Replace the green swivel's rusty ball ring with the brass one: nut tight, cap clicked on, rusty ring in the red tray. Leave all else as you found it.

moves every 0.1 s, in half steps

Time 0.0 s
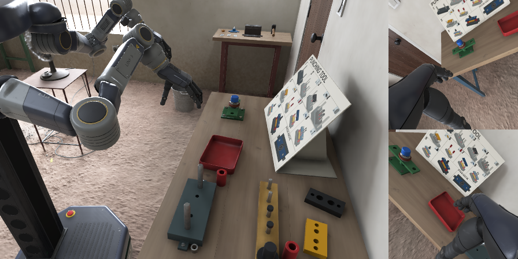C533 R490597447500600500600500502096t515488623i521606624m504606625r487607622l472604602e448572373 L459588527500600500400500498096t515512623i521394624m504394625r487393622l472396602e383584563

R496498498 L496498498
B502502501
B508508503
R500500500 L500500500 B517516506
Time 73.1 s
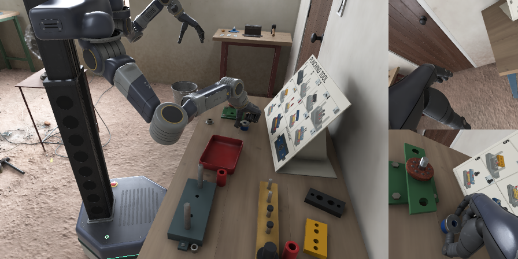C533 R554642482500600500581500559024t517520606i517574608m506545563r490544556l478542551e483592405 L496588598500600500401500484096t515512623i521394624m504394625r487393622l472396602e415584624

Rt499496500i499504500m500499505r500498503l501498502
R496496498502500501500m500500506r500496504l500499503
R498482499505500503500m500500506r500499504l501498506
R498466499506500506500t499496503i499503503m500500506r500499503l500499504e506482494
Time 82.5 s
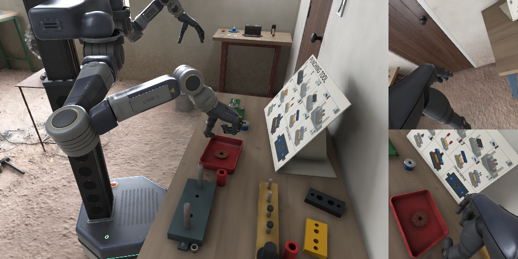C533 R524613420501600500598499522035t515513611i515581611m506543574r490540565l478539559e433579377 L496588598500600500401500484096t515512623i521394624m504394625r487393622l472396602e416584624

R487486393500532500500r500500502e450494501
R487496393500532500500e453496502
R487500393500532500500e457498504
R487500393500532500500e468498505
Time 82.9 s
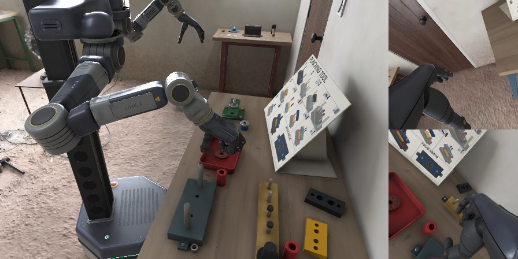C533 R521612396500600501600500497035t515513611i515581611m506543574r490540566l478539559e422579378 L496588598500600500401500484096t515512623i521394624m504394625r487393622l472396602e416584624

R488500394499532502500e482520508
R487500393497532501500e496546516
R487500393498532499500e500546516
R487500393500532500500e506528510
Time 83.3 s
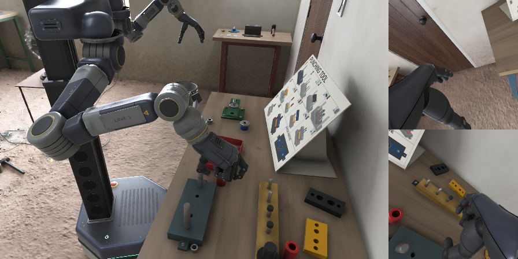C533 R518612372500600501596500473035t515513611i515581611m506543574r490540566l478539559e419586381 L496588598500600500401500484096t515512623i521394624m504394625r487393622l472396602e416584624

R487498393500532500500e516528508
R488498394498532499500e527536512
R487500396497532501500e538538513
R486498395497532501500e546530511
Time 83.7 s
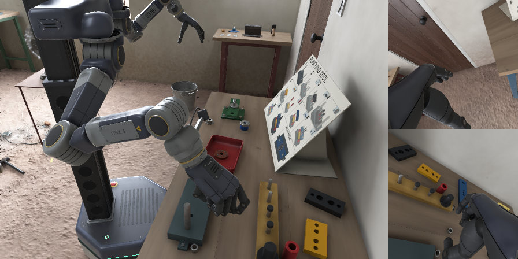C533 R516612351500600501588500453035t515513611i515581611m506543574r490540566l478539559e425593383 L496588598500600500401500484096t515512623i521394624m504394625r487393622l472396602e416584624

R487498393500532500500e546520507
R487500393500534500500e539496496
R487504396497534501500
R487506396496532500500
